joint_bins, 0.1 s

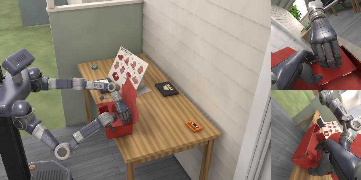R joints 30 64 -40 68 84 -88 -78, 596 -133 864, 35 19 -92, -11 98 16, 66, tips 15 7 125, 21 87 125, 4 87 125, -13 88 122, -28 89 109. L joints -1 85 -66 33 101 -60 -51, 666 -101 875, 14 -20 -97, -26 94 -23, 45, tips 15 -16 124, 21 -75 125, 4 -77 125, -12 -77 121, -28 -79 109. Torso joints 410. Base. Camera 547 -1662 2085, 11 84 -52, 99 -13 0

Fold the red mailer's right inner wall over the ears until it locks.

127 127 128 126 127 129 126 176 128 128 128 128 128 128 128 128 128 128 128 128 128 128 128 128 128 128 128 128 128 128 79 128 128 128 128 128 128 128 128 128 128 128 128 128 128 128 128 128 128 128
